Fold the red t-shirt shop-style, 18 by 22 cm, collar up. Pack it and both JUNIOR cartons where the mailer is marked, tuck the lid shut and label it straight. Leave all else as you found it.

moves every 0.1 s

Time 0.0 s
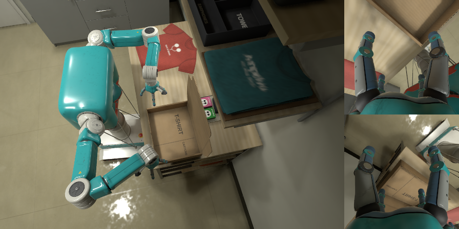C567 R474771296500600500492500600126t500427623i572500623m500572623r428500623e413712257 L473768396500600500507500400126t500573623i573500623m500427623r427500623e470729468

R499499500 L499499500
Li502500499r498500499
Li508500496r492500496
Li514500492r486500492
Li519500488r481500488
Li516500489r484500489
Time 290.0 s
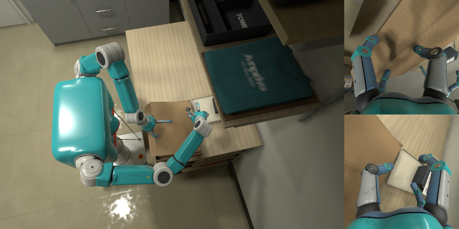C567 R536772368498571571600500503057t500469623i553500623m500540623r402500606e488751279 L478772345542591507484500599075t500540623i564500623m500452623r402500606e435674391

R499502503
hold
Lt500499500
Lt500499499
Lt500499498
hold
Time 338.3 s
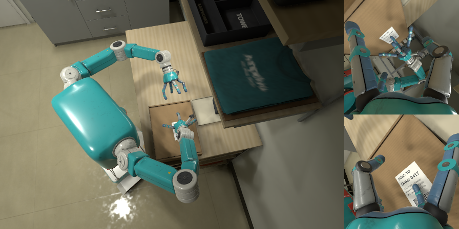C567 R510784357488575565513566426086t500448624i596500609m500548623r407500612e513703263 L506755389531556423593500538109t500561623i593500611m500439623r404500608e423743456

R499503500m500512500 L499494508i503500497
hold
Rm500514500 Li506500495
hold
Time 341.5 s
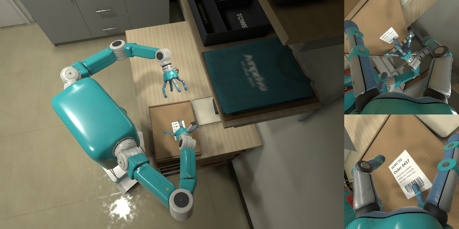C567 R512784347488575565513566426084t500448624i596500609m500545623r407500612e508716246 L506754390531556423593500538109t500561623i594500610m500439623r404500608e423743457

Rm500512501
Rm500513501
Rm500514500
Rm500516500
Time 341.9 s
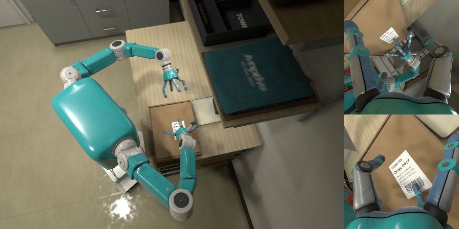C567 R512784347488575565513566426084t500448624i596500609m500546623r407500612e508717246 L506754391531556423593500538109t500561623i594500610m500439623r404500608e423743457

Rm500517500
Rm500518499
Rm500519499
Rm500519498
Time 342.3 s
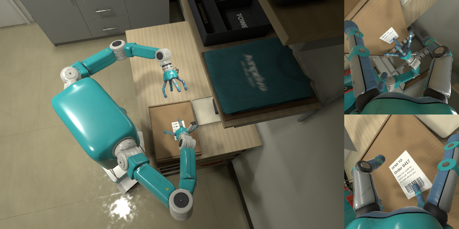C567 R512784348488575565513566426085t500448624i596500609m500547623r407500612e508717246 L506754391531556423593500538109t500561623i594500610m500439623r404500608e423743457

R499504499m500520498
R499506498m500521498
Rm500522498
Rm500524498
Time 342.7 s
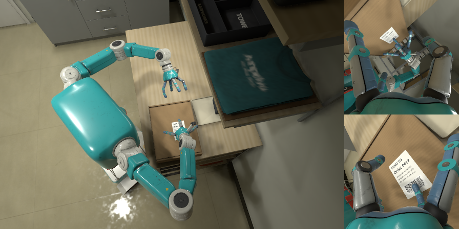C567 R512784347489575565514566426084t500448624i596500609m500546623r407500611e508717246 L506754391531556423593500538109t500561623i594500610m500439623r404500608e423743457

Rm500526497
Rm500527497
Rm500528497
Rm500529496
R500501499t500495500m500535494
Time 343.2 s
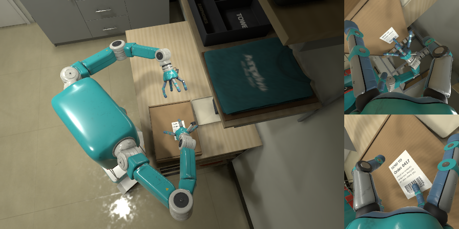C567 R512784347489575565514566426084t500448624i596500609m500546623r407500611e508717246 L506754391531555423593500538109t500561623i594500610m500439623r404500608e423743457

R500494499t500487499m500546488
R500487497t500486500m500547486
R499483495502500501500t500491500m500542485 L500499499501500500500
R500481491503500501500t500495500m500530485e489524481
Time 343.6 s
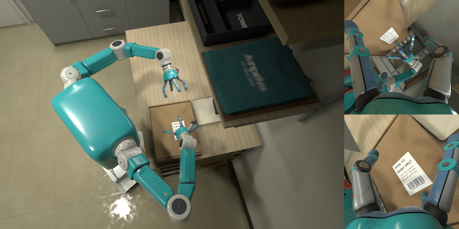C567 R512778346488574566513567427126t500435624i596500609m500588614r407500611e507722242 L506754391531556423593500538109t500561623i594500610m500439623r404500608e423742457

R502477487505500501500m500509494
R502476484506500501500m500483509
R502478484505500501500m500476512
R503480485505500501500m500477511
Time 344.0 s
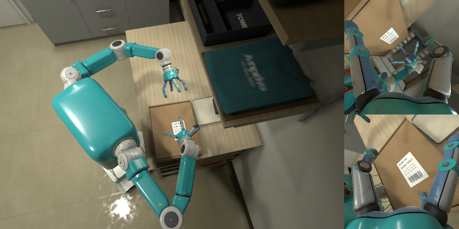C567 R513769341487569571512572432126t500433623i596500609m500581618r407500611e499735233 L506754391531556423593500538109t500561623i594500610m500439623r404500608e423742457

R502480486505500501500m500486505
R502480486505500501500
R502480486505500501500
R502481488505500501500
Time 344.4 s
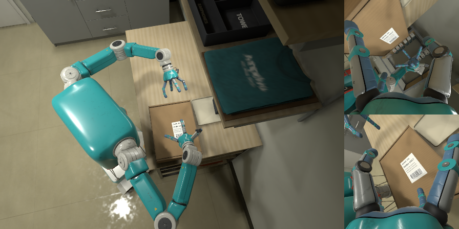C567 R515760334486562577511578439121t500433623i596500609m500567623r407500611e494744229 L506754391531556423593500538109t500561623i594500610m500439623r404500608e423742457

R502484489505500501500
R501488492
R500492495502500500500
R500496497
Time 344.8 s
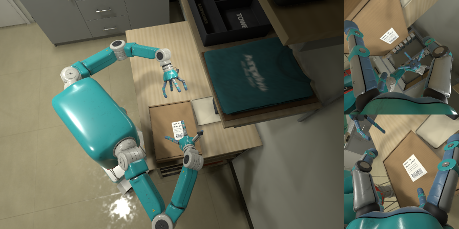C567 R515756331486559580510581442120t500433623i596500609m500567623r407500611e491748228 L506754391531556423593500538109t500561623i594500610m500439623r404500608e423742457

R500498498
hold
hold
hold
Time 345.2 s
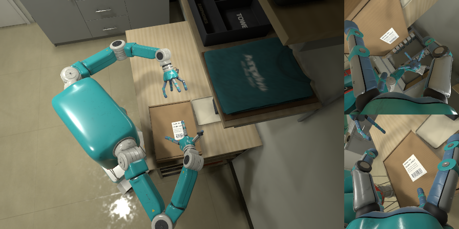C567 R515755331486559580510581442120t500433623i596500609m500567623r407500611e491749228 L506754391531556423593500538109t500561623i594500610m500439623r404500608e423742457

hold
hold
hold
hold
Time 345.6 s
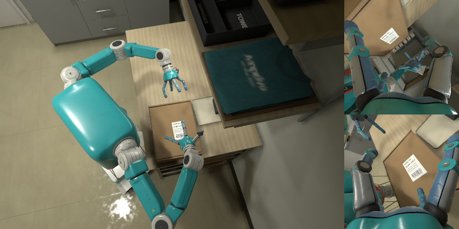C567 R515756331486559580510581442120t500433623i596500609m500567623r407500611e491749228 L506754391531556423593500538109t500561623i594500610m500439623r404500608e423742457

done
